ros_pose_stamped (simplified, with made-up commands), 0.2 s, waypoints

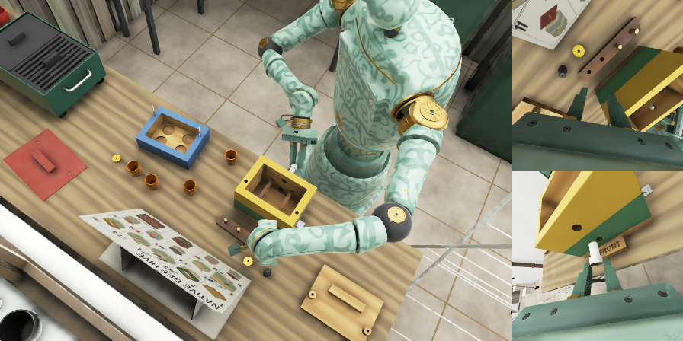R 377 139 75, 28 73 -62, 53 -66 -54, 22. L 561 379 136, -18 -27 -95, -28 -91 31, 36. Base. Camera 754 658 1175, -19 -43 -88, -95 30 7
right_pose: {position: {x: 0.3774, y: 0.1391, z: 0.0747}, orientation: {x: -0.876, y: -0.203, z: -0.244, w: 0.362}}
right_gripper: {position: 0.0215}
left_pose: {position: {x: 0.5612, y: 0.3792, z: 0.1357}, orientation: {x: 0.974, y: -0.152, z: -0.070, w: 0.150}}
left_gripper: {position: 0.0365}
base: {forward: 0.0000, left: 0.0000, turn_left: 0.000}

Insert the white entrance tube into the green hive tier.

right_pose: {position: {x: 0.3825, y: 0.1433, z: 0.0515}, orientation: {x: -0.879, y: -0.219, z: -0.246, w: 0.345}}
right_gripper: {position: 0.0000}
left_pose: {position: {x: 0.5683, y: 0.4243, z: 0.1006}, orientation: {x: 0.985, y: -0.167, z: -0.016, w: 0.031}}
base: {forward: 0.0000, left: 0.0002, turn_left: -0.001}
